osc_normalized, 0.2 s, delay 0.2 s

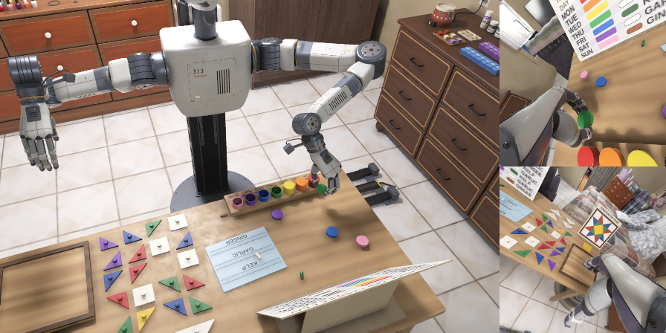R 354 -493 278, 0 0 -100, 100 0 0, 96, tips 15 -12 123, 21 106 124, 4 106 125, -13 107 122, -28 104 102. L 508 271 72, 1 0 -100, -88 -48 -1, 29, tips 15 -25 124, 23 -70 125, 6 -70 125, -10 -40 58, -21 -40 53. Base. Camera 1266 -197 1025, -68 20 -71, 27 96 1

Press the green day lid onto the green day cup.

[0.000, 0.000, 0.000, 0.000, 0.000, 0.000, -1.00, 0.000, 0.000, 0.000, 0.000, 0.000, 0.000, 0.000, 0.000, 0.000, 0.000, 0.000, 0.000, 0.000, 0.000, 0.000, -0.090, -0.214, 0.001, -0.007, 0.007, -0.187, 0.69, 0.000, 0.000, 0.000, 0.000, 0.000, 0.000, 0.000, 0.000, 0.000, -0.006, -0.005, -0.003, -0.003, -0.006, -0.010, 0.000, 0.000, 0.000]
